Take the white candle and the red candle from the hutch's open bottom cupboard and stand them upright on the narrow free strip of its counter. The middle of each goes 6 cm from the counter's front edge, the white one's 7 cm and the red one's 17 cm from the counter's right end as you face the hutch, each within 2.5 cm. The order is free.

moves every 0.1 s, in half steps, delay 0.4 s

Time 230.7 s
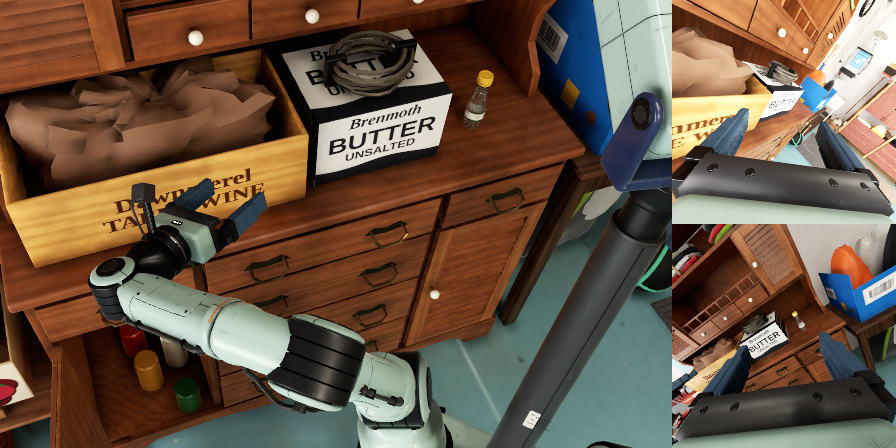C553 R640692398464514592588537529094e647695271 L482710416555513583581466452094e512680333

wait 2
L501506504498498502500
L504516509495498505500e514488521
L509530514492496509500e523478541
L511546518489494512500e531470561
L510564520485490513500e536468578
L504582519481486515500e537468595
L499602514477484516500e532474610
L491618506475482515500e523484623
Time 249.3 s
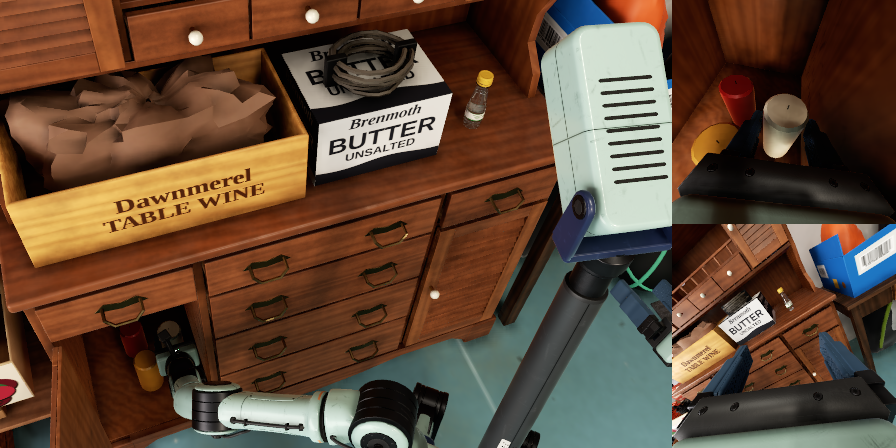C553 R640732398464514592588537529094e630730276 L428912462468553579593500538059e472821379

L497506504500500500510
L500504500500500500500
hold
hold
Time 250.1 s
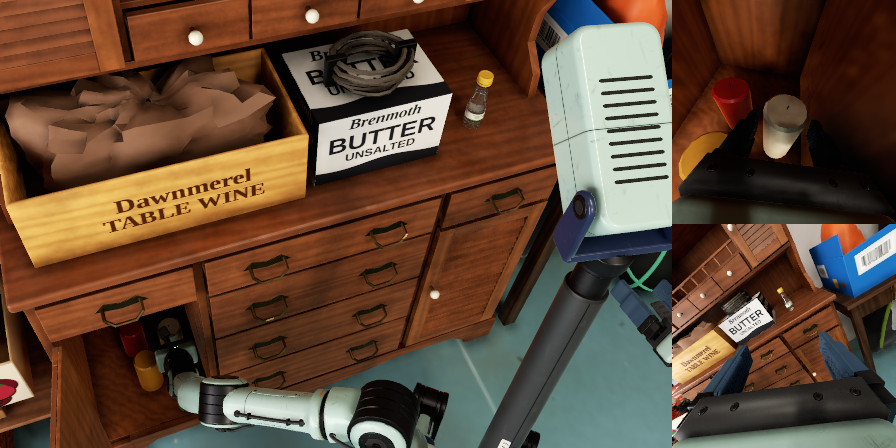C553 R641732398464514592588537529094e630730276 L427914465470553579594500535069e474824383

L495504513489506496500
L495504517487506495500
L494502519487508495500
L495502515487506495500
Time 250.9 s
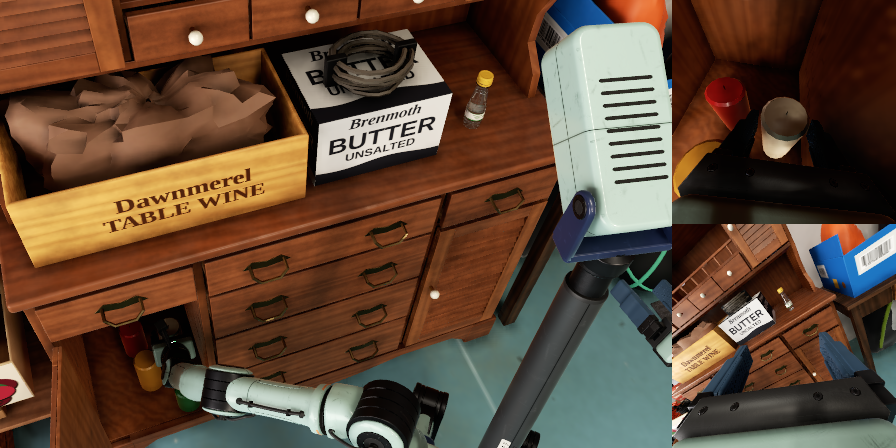C553 R641732398464514592588537529094e630730276 L426915468474559577595500532069e476823389

hold
hold
L500502500500500500460
L500500500500500500460
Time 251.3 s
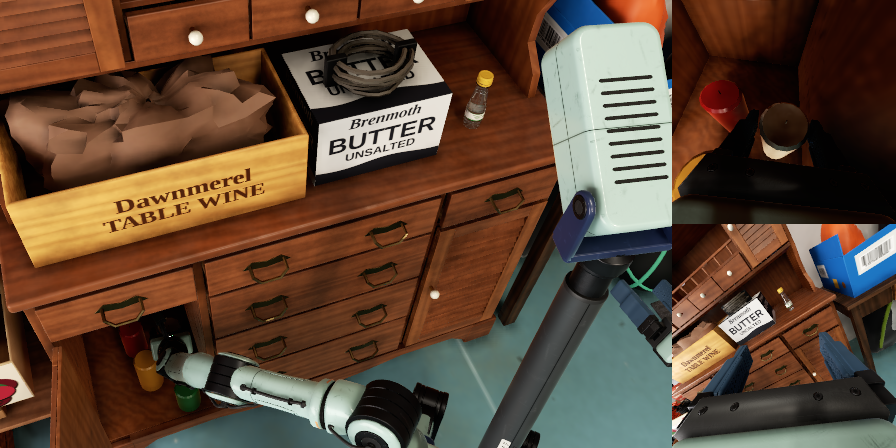C553 R641732398464514592588537529094e630730276 L425915470477564574596500529069e478822394

L502502500500500500460
L502504498498500500460
L502504498498500500490
L502504498498500500490
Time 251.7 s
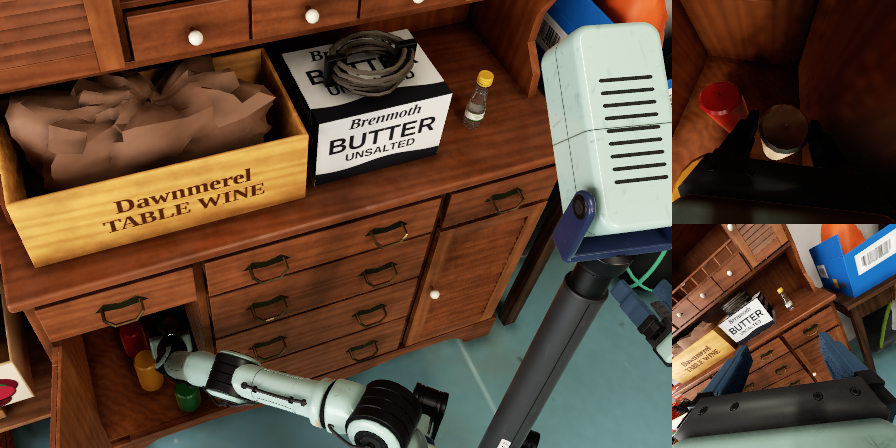C553 R641732398464514592588537529094e630730276 L425915470477564574596501529062e478823395

L502504498498500500490
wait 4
L502500498
L502496498
L503490494498502500500
L503482493
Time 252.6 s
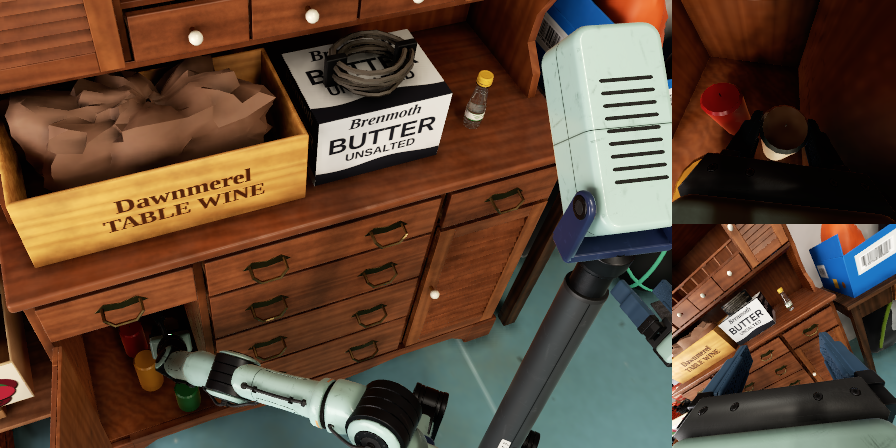C553 R641733398464514592588537529094e630730276 L425914470477564574596501529059e478822394

L502476490500504502500
L504476489
L505478485500504502500
L510480482500506502500
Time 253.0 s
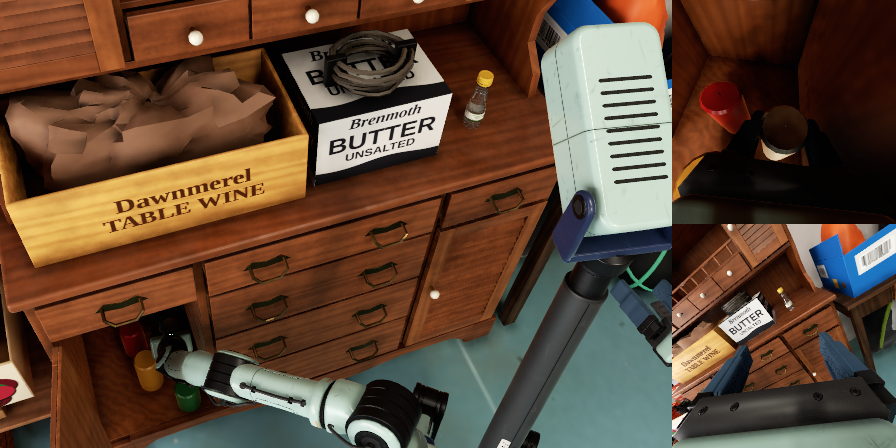C553 R640732398464514592588537529094e630730276 L425914470478565573596501529059e476820394

L508482479500506502500
L511486476499506504500
L513490474499506504500
L512490472499506504500
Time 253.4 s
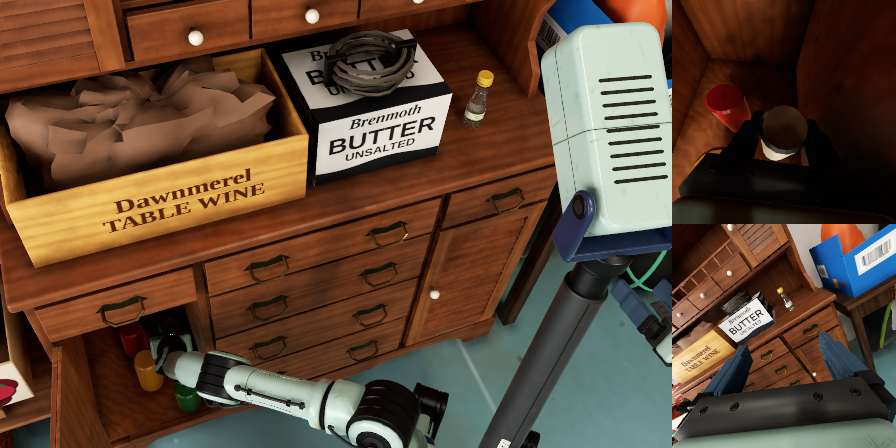C553 R640732398464514592588537529094e630730276 L426911468478565573596502527059e474816391

L514490472500506502500
L512490472
L512492472500504502500
L509494473
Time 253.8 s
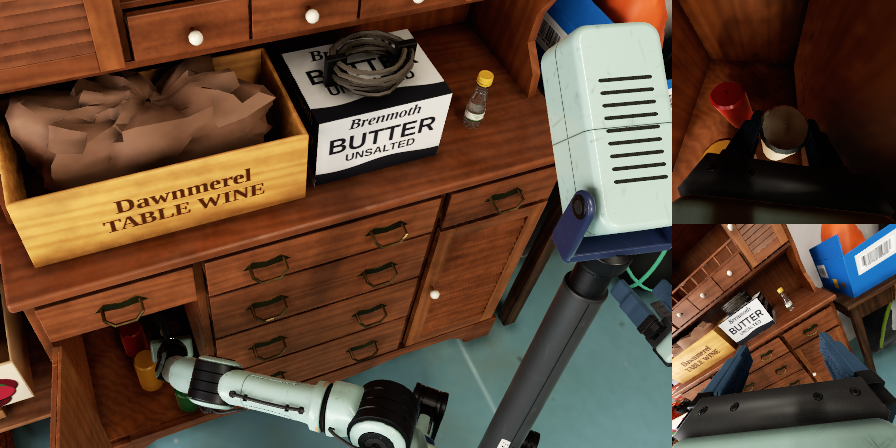C553 R640732398464514592588537529094e630730276 L428909464480565573597504524059e471812387

L505496476
L500498482
L494498487
L491498492
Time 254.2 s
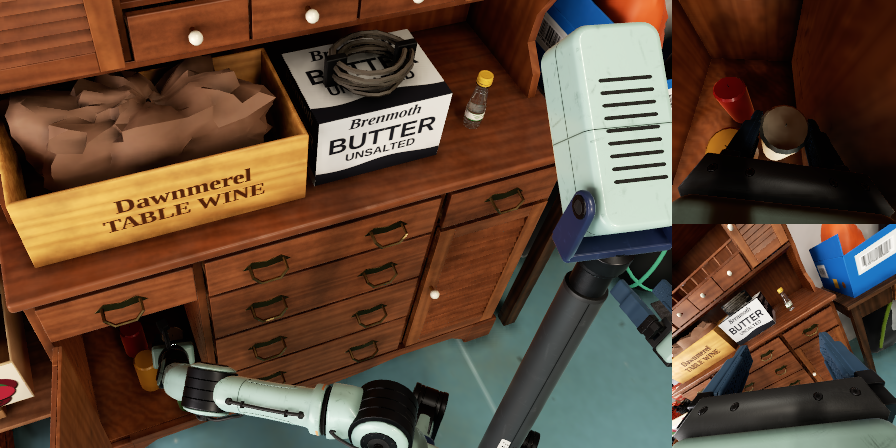C553 R640732398464514592588537529094e630730276 L430908459481565574598505521059e469809382

L487498493
L489498494
L489498494
L487498493
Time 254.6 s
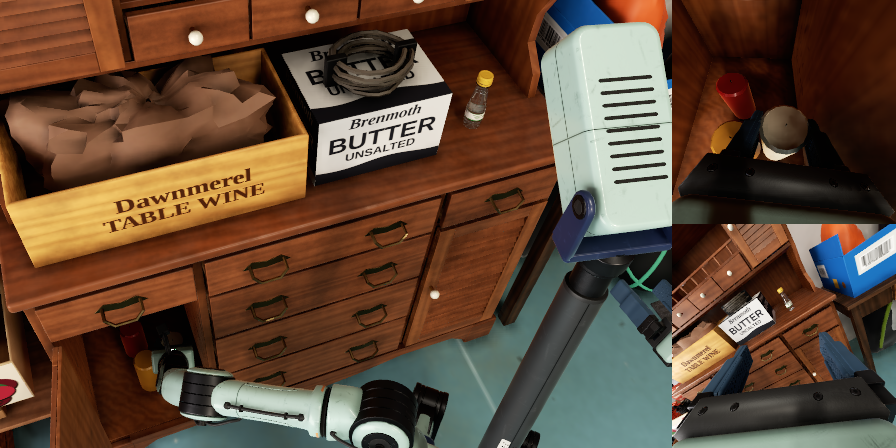C553 R640732398464514592588537529094e630730276 L430907456481565574598505521059e468808379

L485498495
L483498495
L483498495
L483498493
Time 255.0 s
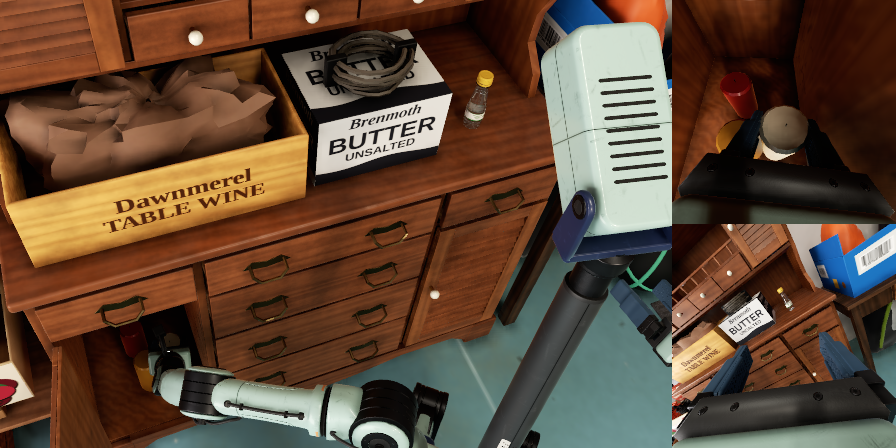C553 R640732398464514592588537529094e630730276 L428907455482565574598504521059e468808380

L483498493
L485498493500500502500
L483498493
L485500493
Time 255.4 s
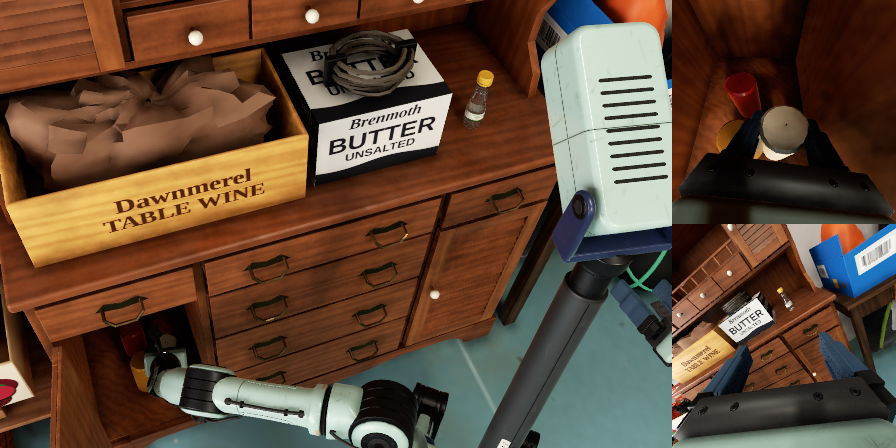C553 R640732398464514592588537529094e630730276 L426907454481565574598505521059e468808381

L485500493
L483498493
L485498495
L489498496
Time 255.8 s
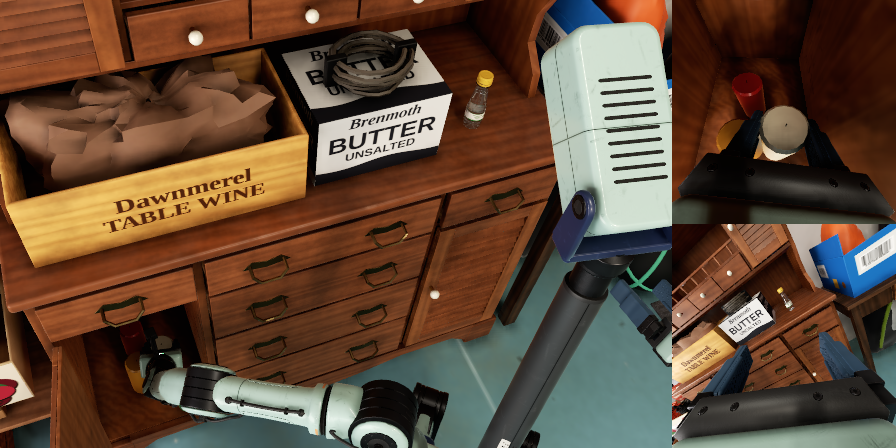C553 R640732398464514592588537529094e630730276 L424907453481565574598505521059e469809381

hold
hold
hold
hold
